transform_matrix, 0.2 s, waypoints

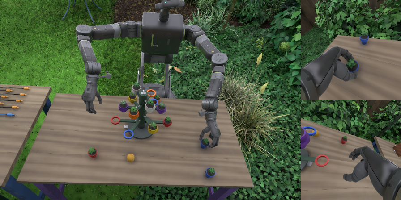R 632 -381 143, 7 20 -98, 94 -33 0, 60, tips 15 9 125, 24 84 126, 7 84 126, -10 41 66, -22 39 59. L 784 250 49, 27 -31 -91, -77 -64 0, 45, tips 15 -16 124, 24 -76 126, 6 -76 126, -10 -40 66, -21 -39 60. Base. Camera 1329 -135 998, -67 5 -74, 0 100 7
right matrix: 0.327 0.942 0.072 0.632 0.921 -0.335 0.199 -0.381 0.211 0.001 -0.977 0.143; gripper: 0.060; thumb: 0.015 0.009 0.125; index: 0.024 0.084 0.126; middle: 0.007 0.084 0.126; ring: -0.010 0.041 0.066; little: -0.022 0.039 0.059
left matrix: 0.586 -0.765 0.265 0.784 -0.701 -0.644 -0.308 0.250 0.407 -0.005 -0.914 0.049; gripper: 0.045; thumb: 0.015 -0.016 0.124; index: 0.024 -0.076 0.126; middle: 0.006 -0.076 0.126; ring: -0.010 -0.040 0.066; little: -0.021 -0.039 0.060
base: 0.000 0.000 0.000

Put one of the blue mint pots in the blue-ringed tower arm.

right matrix: 0.328 0.942 0.068 0.632 0.923 -0.335 0.190 -0.381 0.202 0.000 -0.979 0.144; index: 0.024 0.085 0.126; ring: -0.010 0.040 0.065; little: -0.021 0.039 0.059
left matrix: 0.587 -0.765 0.265 0.783 -0.700 -0.644 -0.308 0.251 0.407 -0.005 -0.914 0.048; gripper: 0.028; thumb: 0.015 -0.018 0.124; index: 0.024 -0.071 0.126; middle: 0.006 -0.073 0.126
